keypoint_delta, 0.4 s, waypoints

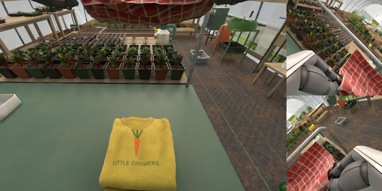R 158 -2 338, -77 30 56, 64 38 67, 0, tips 14 41 125, 21 48 125, 5 47 124. L -154 0 335, 76 31 57, 65 -37 -67, 0, tips 11 -45 124, 22 -47 125, 2 -50 125. Base. Head 0 40. Camera 451, 0 64 77, 100 0 0

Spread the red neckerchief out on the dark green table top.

R495463440497509491502515496t505534483i497478488m500491495 L494463440501510493502512492t507469484i496520490m503511495 B500500500
